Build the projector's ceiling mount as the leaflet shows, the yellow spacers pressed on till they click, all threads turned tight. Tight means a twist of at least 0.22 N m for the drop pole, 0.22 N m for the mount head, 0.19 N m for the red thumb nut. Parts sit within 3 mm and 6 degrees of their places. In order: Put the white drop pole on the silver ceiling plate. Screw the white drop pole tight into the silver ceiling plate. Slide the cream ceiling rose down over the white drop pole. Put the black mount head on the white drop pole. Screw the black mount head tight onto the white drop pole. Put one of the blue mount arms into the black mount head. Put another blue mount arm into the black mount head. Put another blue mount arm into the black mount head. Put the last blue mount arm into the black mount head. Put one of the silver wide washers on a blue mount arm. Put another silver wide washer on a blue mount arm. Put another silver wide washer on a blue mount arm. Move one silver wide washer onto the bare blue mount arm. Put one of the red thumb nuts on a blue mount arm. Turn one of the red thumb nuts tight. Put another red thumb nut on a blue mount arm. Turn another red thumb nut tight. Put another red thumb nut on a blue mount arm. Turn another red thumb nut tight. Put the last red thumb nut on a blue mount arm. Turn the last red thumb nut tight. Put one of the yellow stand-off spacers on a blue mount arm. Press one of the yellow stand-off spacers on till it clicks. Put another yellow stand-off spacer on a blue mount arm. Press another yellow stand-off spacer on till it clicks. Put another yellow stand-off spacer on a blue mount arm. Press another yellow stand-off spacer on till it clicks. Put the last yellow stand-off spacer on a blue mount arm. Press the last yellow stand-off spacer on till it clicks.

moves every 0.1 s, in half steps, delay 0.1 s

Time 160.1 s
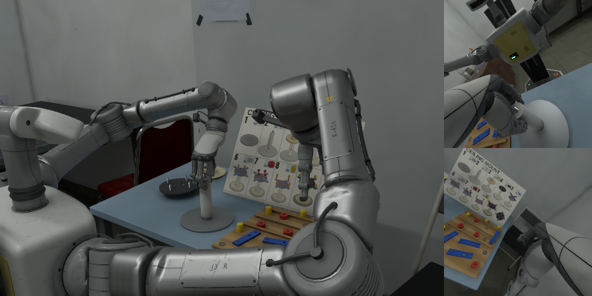C518 R547593466500600500568500573104t509490633i525612635m507613635r489613631e532581370 L483622545500600500533500594030t514476634i527429635m507430636r489453560e410582576

L496498502500408500500t499504500i500493500m500493500r500502504
L498498502500392498500t500502500i499494500r500503507e401472529
L498498500500384498500t500499500i499497500r500503507
L498496500500384498500t500497500r500501506e399444507
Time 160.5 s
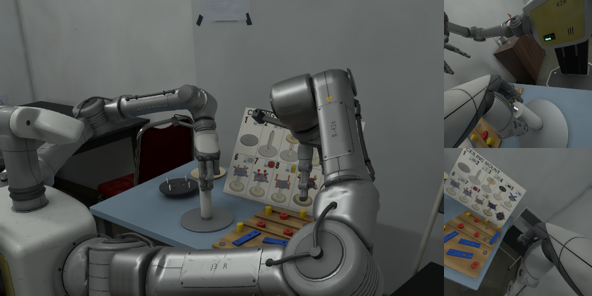C518 R547593466500600500568500573104t509490633i525612635m507613635r489613631e532581370 L483622546499600501472499596040t514479634i526423635m507423636r489456566e397578581

L498496500498386496500
L498496500498390496500r500500503e426418477
L498498500500398496500e451406462
L498496500500404496500e472406451
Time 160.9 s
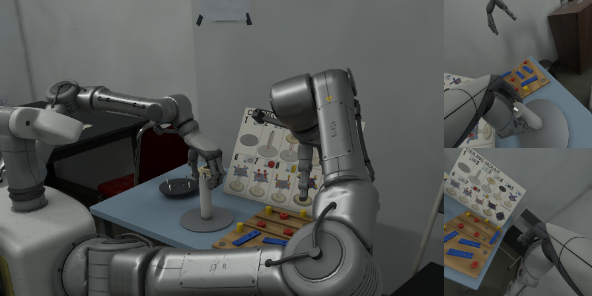C518 R547593466500600500568500573104t509490633i525612635m507613635r489613631e532581370 L483622546499600500412499547037t514476634i526423635m507423636r489456571e379564580

L496496498500406496500
L496498500500406498500
L496500500500406498500
L498500500500398498500
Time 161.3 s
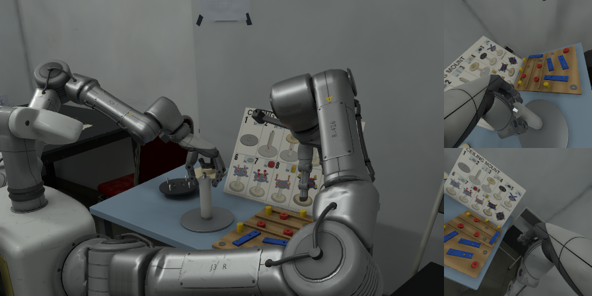C518 R547593466500600500568500573104t509490633i525612635m507613635r489613631e532581370 L483622546499600500402499483037t514476634i526423635m507423636r489456571e376549571

L498498500502388498500e573456450
L498496500502384498500
L498496500502384500500e597450420
L496498502502384502500
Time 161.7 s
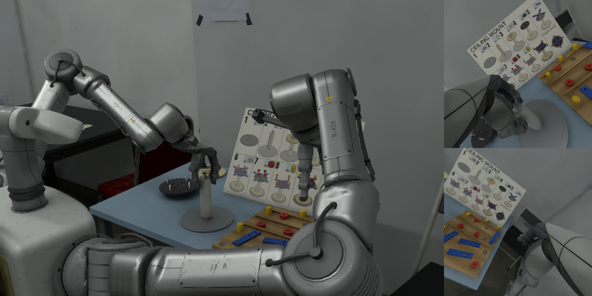C518 R547593466500600500568500573104t509490633i525612635m507613635r489613631e532581370 L483622546501600498451499413037t514476634i526423635m507423636r489456571e393539559

L496498500504384502500e602470413
L496498500504384502500e601478406
L496496498502388502500t500498500i500502500m500503499
L496496498502400502500t500499500i500505500m500506499
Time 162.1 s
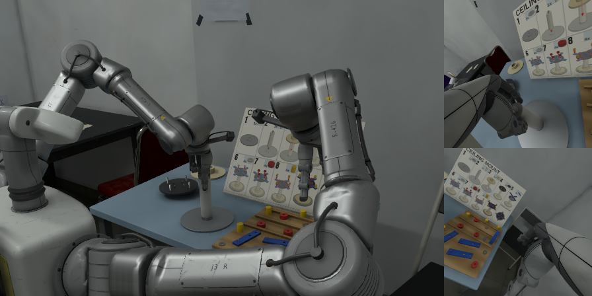C518 R547593466500600500568500573104t509490633i525612635m507613635r489613631e532581370 L483622547501600499520499402037t514476634i526423635m507423636r489456571e407534545

L496498498502422502500t500501500
L496498500502456502500t500501500i500505500m500505500
L496498500500484500500i500505500m500504500
Li500505500m500499500
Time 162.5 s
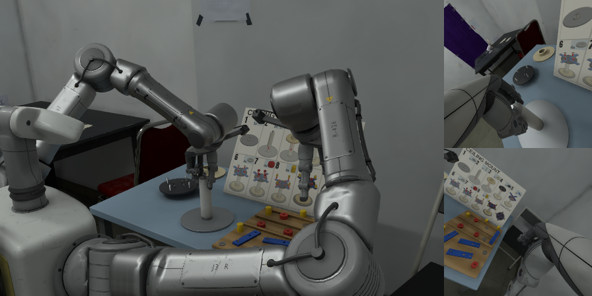C518 R547593466500600500568500573104t509490633i525612635m507613635r489613631e532581370 L483622546500600500562500422031t514476634i526429635m507429635r489456571e418536537

L496498498500500500500t500498500i500501500m500501500
Lt501487498i499505498m500506498r500500498
Lt502479495i498509497m500510497r500500497
Lt501482495r500500497
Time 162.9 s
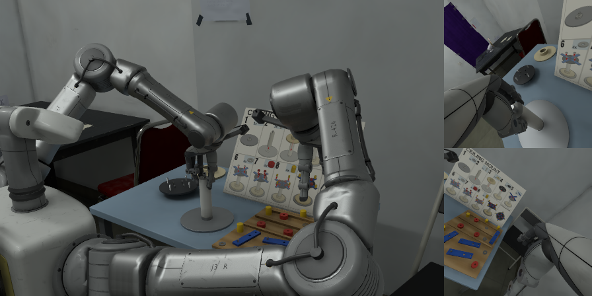C518 R547593466500600500568500573104t509490633i525612635m507613635r489613631e532581370 L483622546500600500562500422028t515474634i526430635m507430635r489456570e418536537

Lt501482495i499510497m499509496r500500497
L498498500t501482495r500500497
Lt501482495r500500497
Lt501482496i498510497r500499497
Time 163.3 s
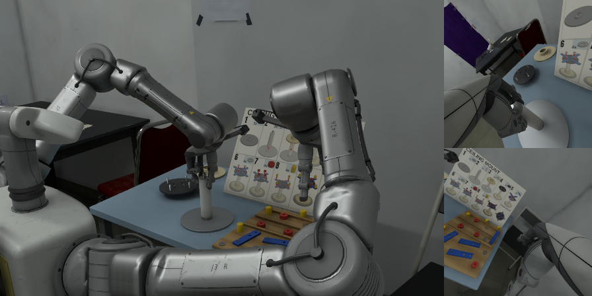C518 R547593466500600500568500573104t509490633i525612635m507613635r489613631e532581370 L483622546500600500562500422026t515473634i526430635m506430635r489456566e418536537

Lt501483496r500499497
Lt501482495r500499497
L498498500500506500500t501478493i498512496m500511496r500499497
L498500500500532500500t502472491i498515495m500513495e486494505
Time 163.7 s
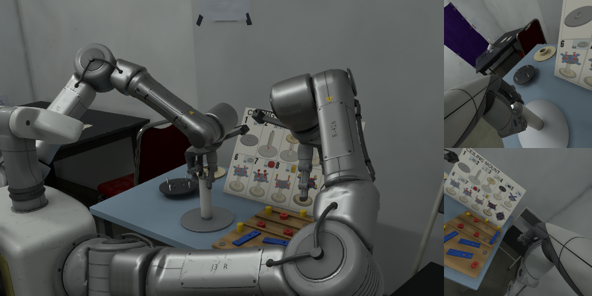C518 R547593466500600500568500573104t509490633i525612635m507613635r489613631e532581370 L483622546500600500562500422026t515473634i526430635m506431635r489455562e418536537

L498502502500562500500t502471490m500514494r500499499
L498502502500590498500t502468489i497518494m500517493r500499499
L498502502500606498500t503464486i496520493m500518492
L498502502500614500500t504460483i496522492m499520491e417506571
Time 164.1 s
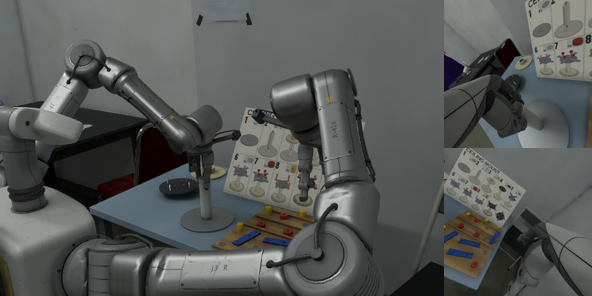C518 R547593466500600500568500573104t509490633i525612635m507613635r489613631e532581370 L483622546500600500518500402025t515472634i526431635m506431635r489454560e411534541

L498502500500614500500t504458481i497523491m499521490
L498502500498614500500t504458481e406534584
L498502500498614500500t504458482
L498502498498616500500t504458482e413552575
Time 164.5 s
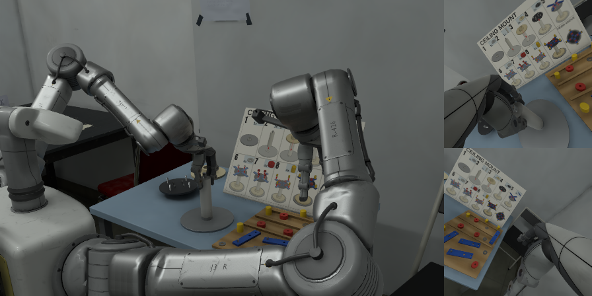C518 R547593466500600500568500573104t509490633i525612635m507613635r489613631e532581370 L483622546499600500441500420025t515472634i527431635m506431635r489454560e393537557

L498502498498614498500t504458481
L496502498498606498500t504458481e442540543
L496502498498596500500t504458481
L498502500498592500500t504459482e485540531
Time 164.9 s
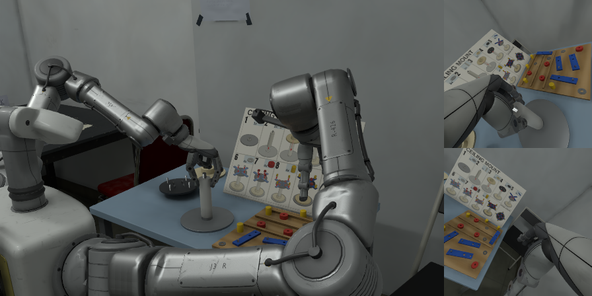C518 R547593466500600500568500573104t509490633i525612635m507613635r489613631e532581370 L483622546500600501401500485024t515472634i528431635m507431635r489454560e377546569

L498502500498590500500t504458482e499578552
L498502500498590500500t504458481e516618568
L496502500498598502500t504458481e539626560
L496502500498608502500t504458481
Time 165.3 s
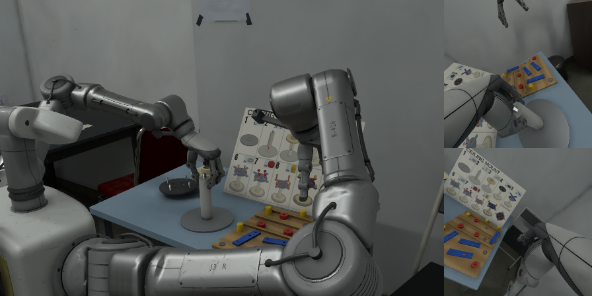C518 R547593466500600500568500573104t509490633i525612635m507613635r489613631e532581370 L483622546500600502412500548024t515472634i528431635m507431635r489454560e376560578

L496502498498614502500t504458482
L496502498498616502500t504458482e602568499
L496502500498616502500t504458482
L496502500500614502500t504459482e613536470
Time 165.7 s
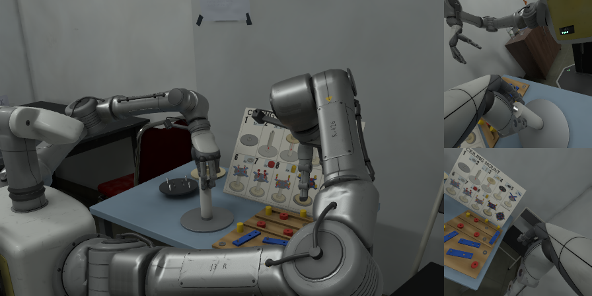C518 R547593466500600500568500573104t509490633i525612635m507613635r489613631e532581370 L483622546501600501473500596024t515472634i527431635m506431635r489454560e391578583

L496502500500602504500t504459482e604518461
L494502499502584504500t504459482i495525490m500518491e582502461
L492500501502550502500t504459482i495526490m500515492
Lt503460482i494527489m500513493
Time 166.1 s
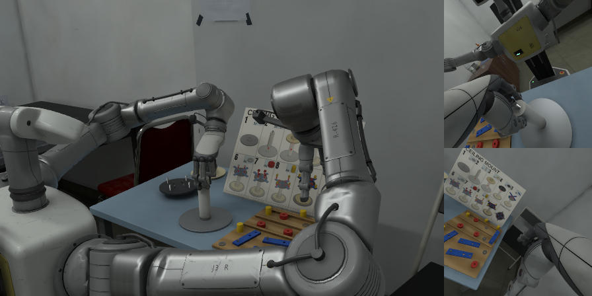C518 R547593466500600500568500573104t509490633i525612635m507613635r489613631e532581370 L483622545501600499537501593021t515470633i528429636m506437633r489454560e410582577

Lt503461482i494528489m499511494
Lt503461483
Lt502470489i498522493m500509496
Lt500489497i499508498m501503499
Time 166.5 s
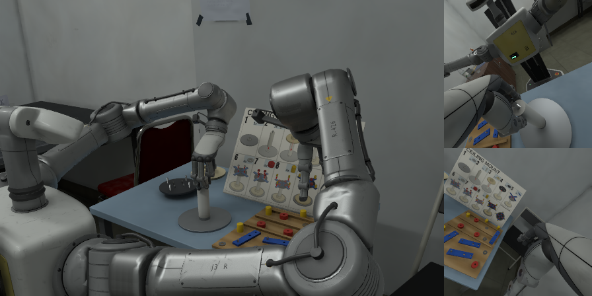C518 R547593466500600500568500573104t509490633i525612635m507613635r489613631e532581370 L483622545500600499540501592021t515469633i525428636m505437633r489454560e412582576

L496498504t500501500i499500500m501500500
Li499500500m500499500
Lt500501500i500500499
Lm500499500
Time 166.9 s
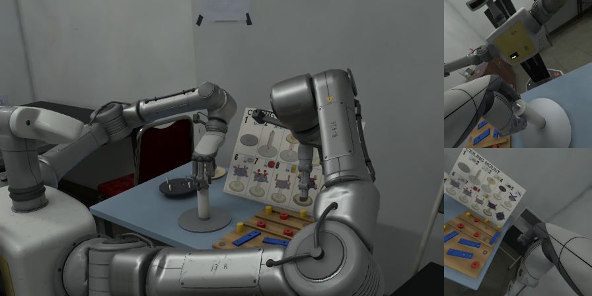C518 R547593466500600500568500573104t509490633i525612635m507613635r489613631e532581370 L483622545500600499540500592025t515471633i525425636m506435634r489454560e412582576

Lt500503500i500499500m501497500
Lt499505500i500495500m501490500r500501503
Lt499508500i500491499m501484500r500501506
Li500492499m501482500r500501506
Li500497500m500492501r500501506
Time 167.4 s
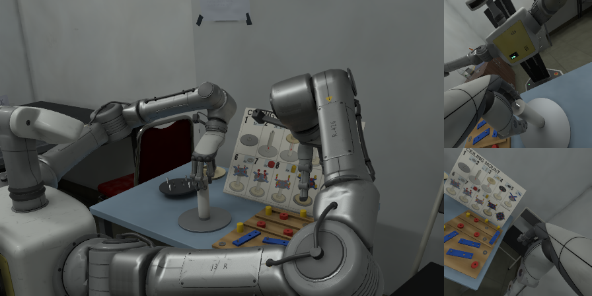C518 R547593466500600500568500573104t509490633i525612635m507613635r489613631e532581370 L483622546500600500540500592038t514476633i525420635m507425634r489455563e412582576

Lt500502501i500501501m500500501r500501505
L498496500r500501504
L498480500i500502500r500501502
L496462500500502500500
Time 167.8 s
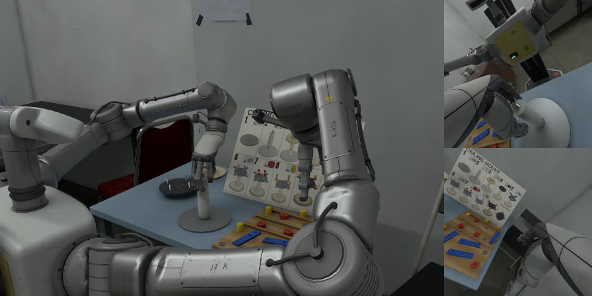C518 R547593466500600500568500573104t509490633i525612635m507613635r489613631e532581370 L483622546500600500540500592047t513481634i525417636m507418635r489456570e412582575

L496448498
L496444498500500500500e509470485
L498448500
L498458502
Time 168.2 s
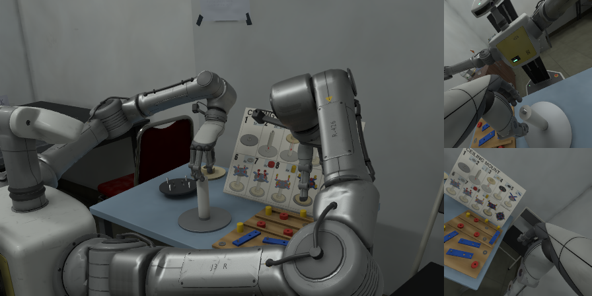C518 R547593466500600500568500573104t509490633i525612635m507613635r489613631e532581370 L483613546500600500541500591046t513481634i525419636m507418635r489457571e413577573

L498474500
hold
hold
hold
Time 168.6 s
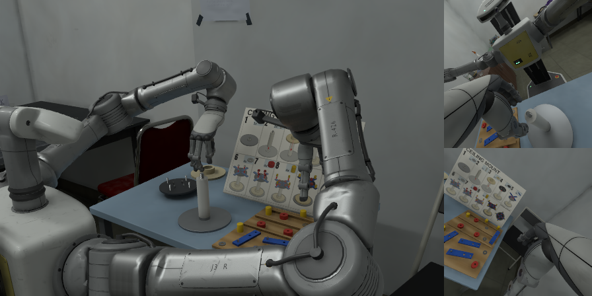C518 R547593466500600500568500573104t509490633i525612635m507613635r489613631e532581370 L483607546500600500540500591046t513481634i525419635m507418635r489457571e413574572

Li500498500m500501500
Lt499507501i499491502m499510496
Lt497517501i495480501m498526478
Lt496525499i494476499m499532456
Lt497522498i494481497m501520459
Li495490498m501505475
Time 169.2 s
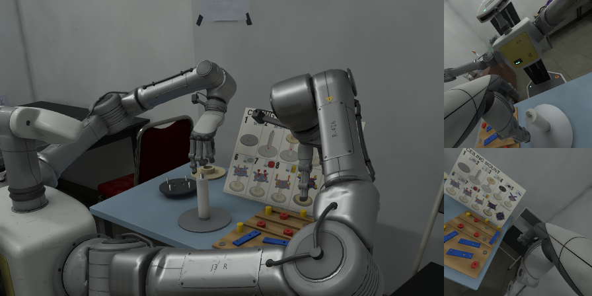C518 R547593466500600500568500573104t509490633i525612635m507613635r489613631e532581370 L483607546500600500540500591059t511498635i521398637m505447609r489457571e413574572

Lm501502491
Li499499500m500501494
hold
L495496510500496500500t501493501i500504501m500499497
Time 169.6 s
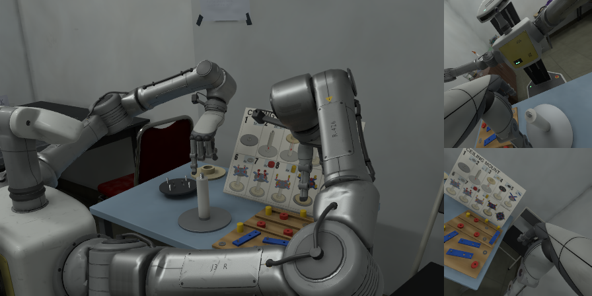C518 R547593466500600500568500573104t509490633i525612635m507613635r489613631e532581370 L483607546500600500540500591073t509510633i516389635m507454583r489457571e413574572

L496494528502490502500t502490501i500508501
L495492552502478504500t502488501i500511501
L497494576501462508500t502490500i500510500
L495498598503442512500t502490500i500510500e483494507
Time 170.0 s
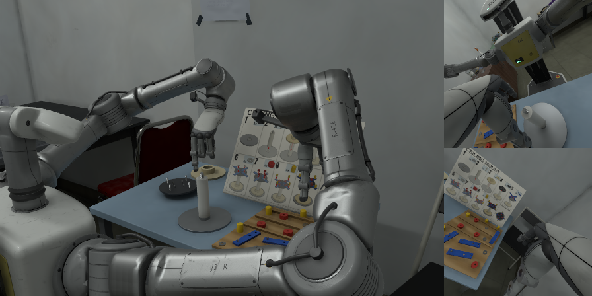C518 R547593466500600500568500573104t509490633i525612635m507613635r489613631e532581370 L483606551498600501533500594059t510500634i516397636m507453580r489457571e412574573

L496502616503422516500t501495500i500504500e481494508
L495506622500410518500t501496500i500504500e483500511
L495512622496404520500t500495500i500504500e485508511
L494518618492402519500t501483499i501517499m500500497r500500498e485512513
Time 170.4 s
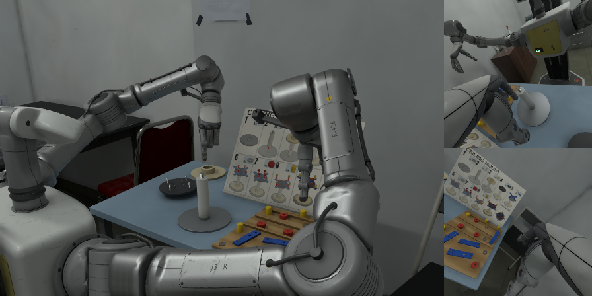C518 R547593466500600500568500573104t509490633i525612635m507613635r489613631e532581370 L482607574487599497482501598046t512491634i516406636m507453580r489457571e408574575

L494522616490400519500t500501500i500501500m500501500r500500501e481516512
L492528612487400515500t499505500m500500501r500500501e474520522
L491534608485400513500e464520525
L488540609483400509500e451524530
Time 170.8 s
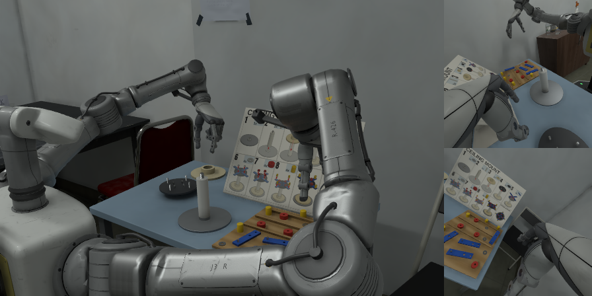C518 R547593466500600500568500573104t509490633i525612635m507613635r489613631e532581370 L482611597482596477423500563039t512487634i516411636m507453580r489457571e403576578

L488546611482400504500e441524529
L488552611480404500500e442526525
L486558613480406496500e442526523
L487560603484418495500
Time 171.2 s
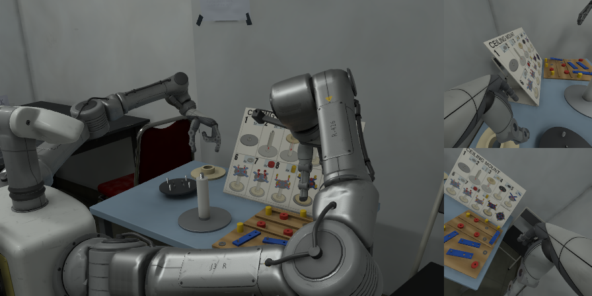C518 R547593466500600500568500573104t509490633i525612635m507613635r489613631e532581369 L481621619500590456400499498043t512489634i516409636m507453580r489457571e392581583

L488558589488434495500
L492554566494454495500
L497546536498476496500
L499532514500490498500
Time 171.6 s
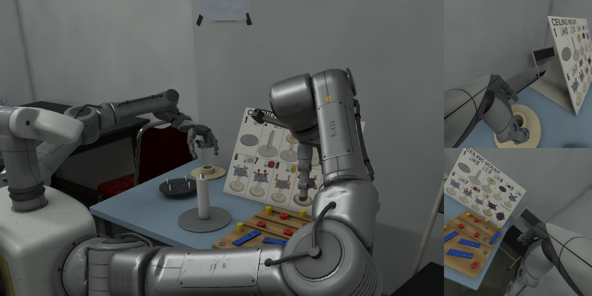C518 R547593466500600500568500573104t509490633i525612635m507613635r489613631e532581370 L480632638524585453412499453043t512489634i516409636m507453580r489457571e385586586

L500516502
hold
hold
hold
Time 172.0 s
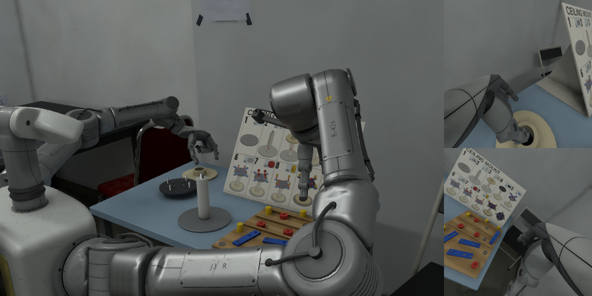C518 R547593466500600500568500573104t509490633i525612635m507613635r489613631e532581370 L480637640527585454414500449043t512489634i516409636m507453580r489457571e384589587

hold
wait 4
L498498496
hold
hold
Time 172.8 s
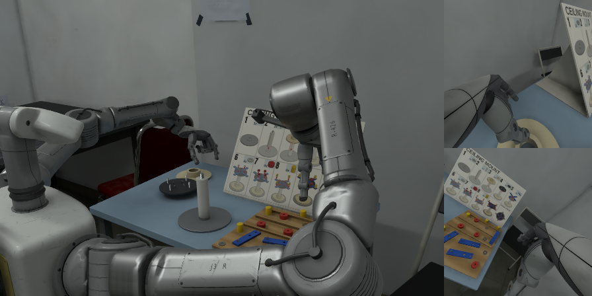C518 R547593466500600500568500573104t509490633i525612635m507613635r489613631e532581370 L480637640527585455414500449043t512489634i516409636m507453580r489457571e384588587

hold
L489490493
L479484488
L460478478
L446480471e434468500
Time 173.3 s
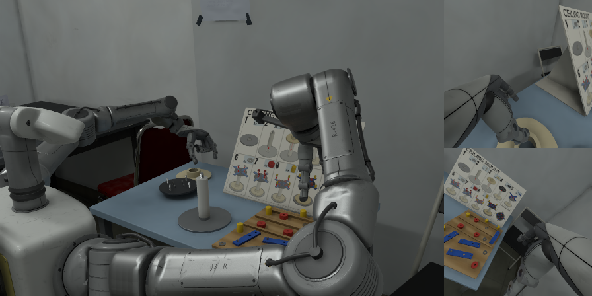C518 R547593466500600500568500573104t509490633i525612635m507613635r489613631e532581370 L478636639527585455414500449043t512489634i516409636m507453580r489457571e381587587

L444488471
L454498476
L471512485
L488520495
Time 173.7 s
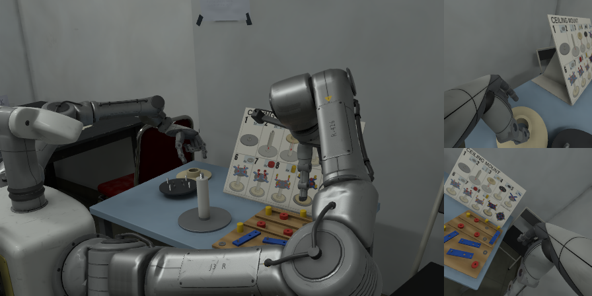C518 R547593466500600500568500573104t509490633i525612635m507613635r489613631e532581370 L468633633527585455414500449043t512489634i516409636m507453580r489457571e366581587

L496516498
hold
hold
hold
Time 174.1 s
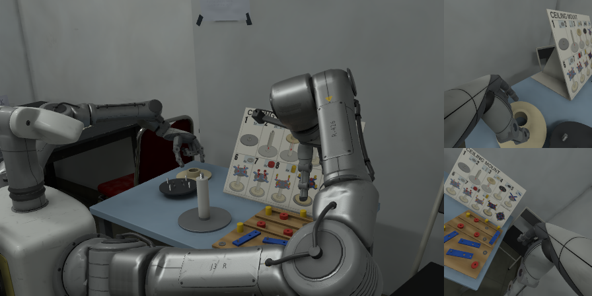C518 R547593466500600500568500573104t509490633i525612635m507613635r489613631e532581370 L467637633527585455414500449043t512489634i516409636m507453580r489457571e364582587

hold
hold
hold
L498512500
L498526500
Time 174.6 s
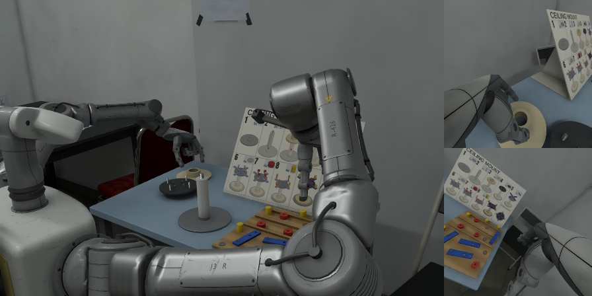C518 R547593466500600500568500573104t509490633i525612635m507613635r489613631e532581370 L467637633527585455414500449043t512489634i516409636m507453580r489457571e365582587

L500532500
L500528500
L498522500
L498516498
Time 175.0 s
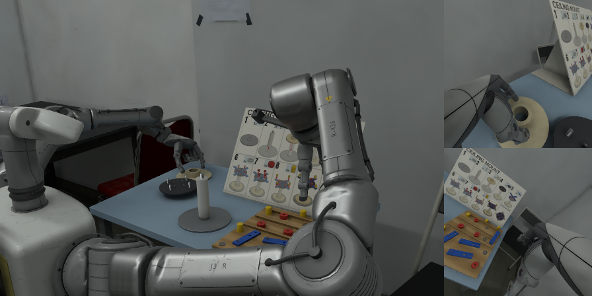C518 R547593466500600500568500573104t509490633i525612635m507613635r489613631e532581370 L467643633527585454414500449043t512489634i516409636m507453580r489457571e365585588

L498508498
hold
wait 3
L498500498t501497500i500503500
Lt501495500i500504500
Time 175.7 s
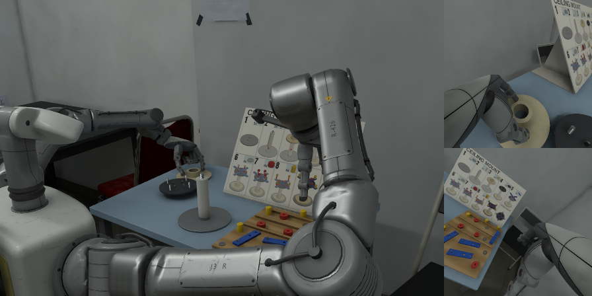C518 R547593466500600500568500573104t509490633i525612635m507613635r489613631e532581370 L467645633527585455414500449043t512489634i516409636m507453580r489457571e365587588

Li500504500
Li500505500
Li500505500
Lt500499500i500505500
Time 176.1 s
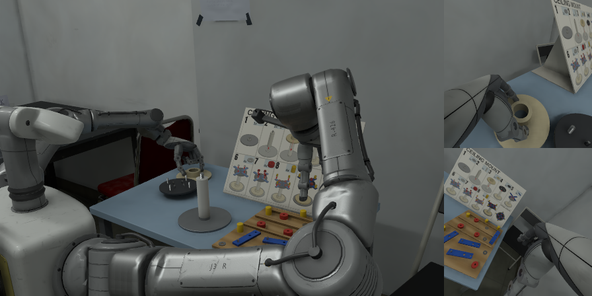C518 R547593466500600500568500573104t509490633i525612635m507613635r489613631e532581370 L467645633527585455414500449035t513485634i516415636m507453580r489457571e365587588

Lt500498500i500505500
Lt501498500i500506500
Lt501497500i500502500
Lt500495500i500506499
Lt501484498i502517497m500500497r500500497
Lt502474495i503527493
